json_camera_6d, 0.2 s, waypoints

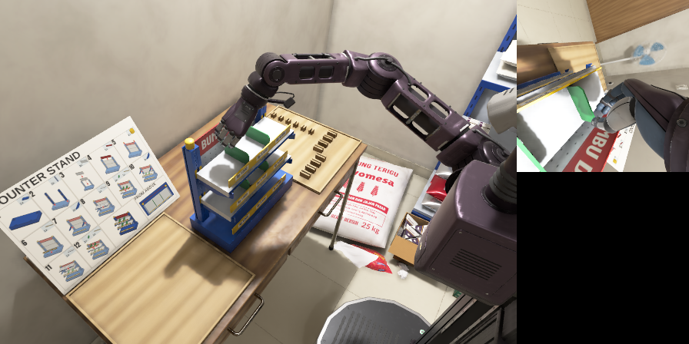R -66 -81 860, -38 39 84, -41 74 -53, 14, tips 13 26 105, 17 53 105, 4 53 105, -10 53 102, -23 55 92. Base. Camera 873, 0 -70 -72
{"arm": {"position": [-0.066, -0.081, 0.860], "rotation": [0.828, 0.548, 0.120, -0.411, 0.738, -0.535], "gripper": 0.014, "thumb": [0.013, 0.026, 0.105], "index": [0.017, 0.053, 0.105], "middle": [0.004, 0.053, 0.105], "ring": [-0.010, 0.053, 0.102], "little": [-0.023, 0.055, 0.092]}, "base": [0.000, 0.000, 0.000]}

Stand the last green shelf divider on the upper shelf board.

{"arm": {"position": [-0.039, -0.081, 0.840], "rotation": [0.827, 0.549, 0.120, -0.412, 0.738, -0.535], "gripper": 0.015, "thumb": [0.013, 0.025, 0.105], "index": [0.017, 0.053, 0.105], "middle": [0.004, 0.053, 0.105], "ring": [-0.010, 0.052, 0.102], "little": [-0.023, 0.055, 0.092]}, "base": [0.000, 0.000, 0.000]}
